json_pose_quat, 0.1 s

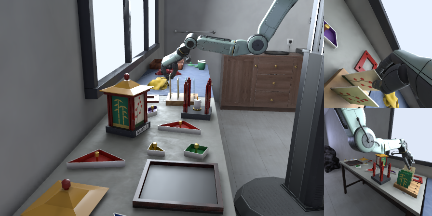R 657 -291 163, -11 -42 -90, 97 -26 0, 0, tips 20 47 149, 31 65 150, 8 66 150, -13 48 79. Base. Camera 943 1405 515, -13 -94 -30, -99 14 0
{"arm": {"position": [0.657, -0.291, 0.163], "rotation": [0.135, 0.773, 0.594, -0.177], "gripper": 0.000, "thumb": [0.020, 0.047, 0.149], "index": [0.031, 0.065, 0.150], "middle": [0.008, 0.066, 0.150], "ring": [-0.013, 0.048, 0.079]}, "base": [0.000, 0.000, 0.000]}

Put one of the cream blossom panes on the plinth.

{"arm": {"position": [0.659, -0.286, 0.193], "rotation": [0.134, 0.773, 0.594, -0.177], "thumb": [0.021, 0.056, 0.146], "index": [0.030, 0.061, 0.149], "middle": [0.007, 0.064, 0.149], "ring": [-0.013, 0.048, 0.075]}}
